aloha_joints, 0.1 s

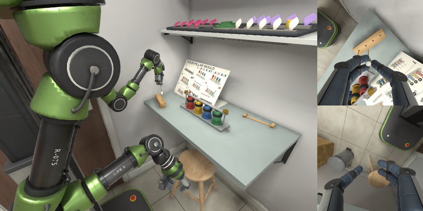R joints -8 -39 133 -41 -76 -105, 272 -271 860, 10 -3 -99, -47 88 -8, 34, tips 0 -26 146, 12 25 146, -12 25 147. L joints 5 18 113 -21 -87 -159, 598 318 1049, 12 9 -99, 82 55 14, 2, tips 0 10 145, 12 -10 147, -12 -8 146. Torso joints 665. Base. Camera 51 -568 1484, 43 74 -52, 84 -54 -8
[0.090, 0.316, 1.979, -0.370, -1.521, -2.778, 0.02, 0.000, 0.010, 0.145, 0.012, -0.010, 0.147, -0.012, -0.008, 0.146, -0.141, -0.683, 2.319, -0.717, -1.321, -1.828, 0.27, 0.000, -0.026, 0.146, 0.012, 0.025, 0.146, -0.012, 0.025, 0.147, 0.665, 0.000, 0.000, 0.000]

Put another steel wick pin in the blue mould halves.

[-0.006, 0.389, 1.955, -0.374, -1.561, -2.787, 0.00, 0.000, 0.004, 0.142, 0.012, -0.003, 0.144, -0.012, -0.002, 0.143, -0.140, -0.683, 2.318, -0.717, -1.320, -1.829, 0.27, 0.000, -0.026, 0.146, 0.012, 0.026, 0.146, -0.012, 0.025, 0.147, 0.665, 0.000, 0.000, 0.000]
